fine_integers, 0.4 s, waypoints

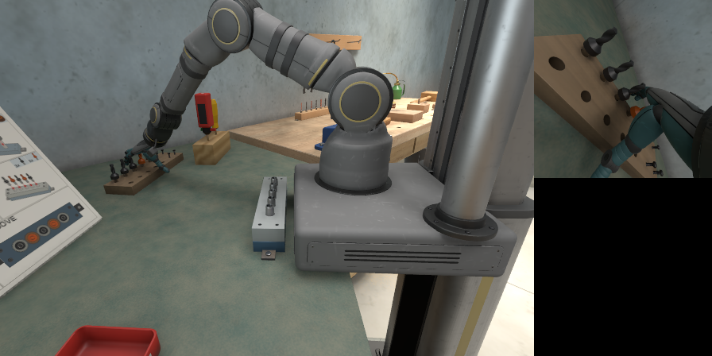R 625 -220 880, 7 -28 -96, 98 -18 12, 81, tips 13 -31 89, 18 110 90, 3 111 91. Base. Camera 177 515 1167, 10 -91 -39, -99 -9 -4
62508,-21972,87985,22291,18176,-1806,8060,1289,-3099,8929,1777,10987,8970,329,11095,9125,0,0,0

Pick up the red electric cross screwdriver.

62515,-21930,90897,22292,18177,-1807,8060,1303,-3105,8923,1778,10968,8990,338,11098,9117,8,-4,0
